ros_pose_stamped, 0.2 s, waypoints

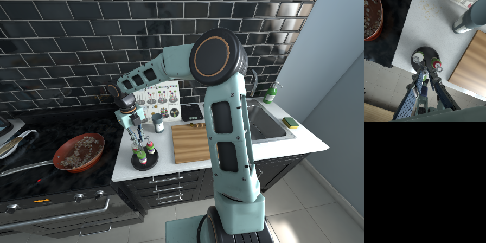R 444 278 179, 0 1 -100, 63 -78 -1, 19. Base. Camera 3 123 670, 74 -11 -67, -14 -99 0
pose: {position: {x: 0.4443, y: 0.2777, z: 0.1791}, orientation: {x: -0.943, y: -0.332, z: 0.000, w: 0.003}}
gripper: {position: 0.0188}
base: {forward: 0.0000, left: 0.0000, turn_left: 0.000}

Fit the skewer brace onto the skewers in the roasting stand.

pose: {position: {x: 0.4444, y: 0.2776, z: 0.1749}, orientation: {x: -0.943, y: -0.331, z: 0.000, w: 0.003}}
gripper: {position: 0.0122}
base: {forward: -0.0001, left: -0.0001, turn_left: 0.000}
